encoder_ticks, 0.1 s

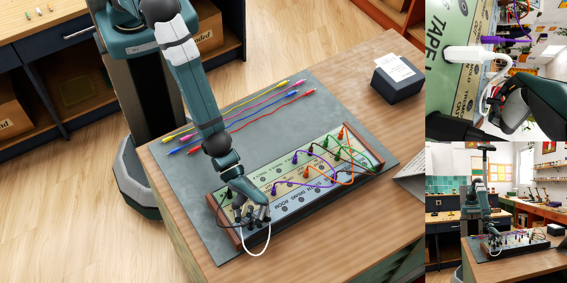R joints -6 60 83 -25 -56, 809 62 82, 61 -44 -66, 66 74 12, 0, tips 15 36 106, 18 57 108, 7 45 62. Torso joints 706. Base. Camera 1245 -135 1147, -56 16 -81, 38 92 -7
1977,2730,2987,1762,1406,0,15,36,106,18,57,108,7,45,62,706,0,0,2048

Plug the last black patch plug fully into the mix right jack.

1976,2734,2987,1760,1400,0,18,46,101,20,46,102,7,45,62,705,0,0,2048
